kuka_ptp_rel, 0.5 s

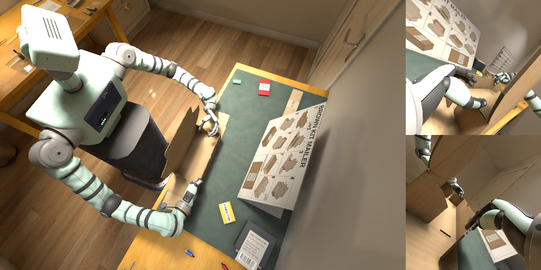R joints 36 24 -1 80 121 -90 -41, 539 -127 903, 14 61 -78, 16 76 63, 0, tips 12 65 88, 17 31 101, 3 42 104. L joints 25 39 -21 95 131 -49 20, 486 105 922, -25 -96 -15, -96 26 -5, 40, tips 12 -13 105, 18 -66 105, 5 -65 105. Torso joints 233. Base. Camera 668 -246 1734, -21 37 -91, 94 35 -7

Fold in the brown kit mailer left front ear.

R: PTP_REL {A1 1.18, A2 1.44, A3 -0.37, A4 2.24, A5 0.49, A6 0.33, A7 3.32}
R: GRIP(9.4)
R: SET_thumb({thumb_x -4.1, thumb_y -41.8, thumb_z 17.6})
R: SET_index({index_x 3.0, index_y 39.0, index_z 14.7})
R: SET_middle({middle_x -1.1, middle_y 24.3, middle_z 7.2})
L: PTP_REL {A1 -0.07, A2 0.01, A3 0.03, A4 0.06, A5 0.01, A6 0.00, A7 -0.02}
L: GRIP(40.4)
L: SET_thumb({thumb_x 1.5, thumb_y 1.0, thumb_z -0.1})
L: SET_middle({middle_x -1.0, middle_y -0.8, middle_z 0.0})
